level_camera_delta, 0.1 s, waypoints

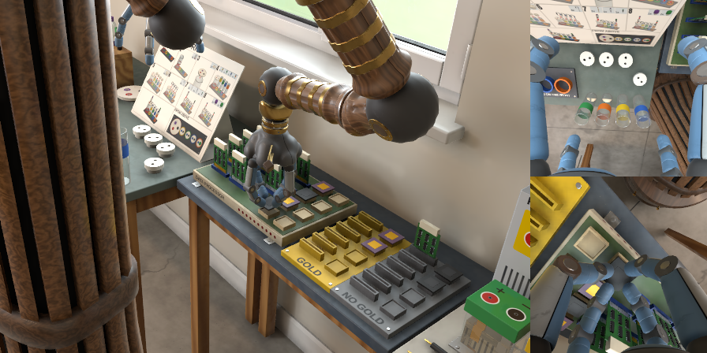R 49 744 1183, 0 100 0, -62 0 78, 26, tips 0 -23 177, 25 -1 178, 0 22 178, -23 0 178. L -260 494 1533, 0 100 3, 100 0 -7, 195, tips 0 110 179, 110 0 179, 0 -110 179, -110 0 179. Base. Camera 791, 2 50 86, 100 -5 0

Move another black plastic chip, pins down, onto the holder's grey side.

R500500500500500500486t500518489i471501481m500471481r530500481 L500500500500500500500 B500501500
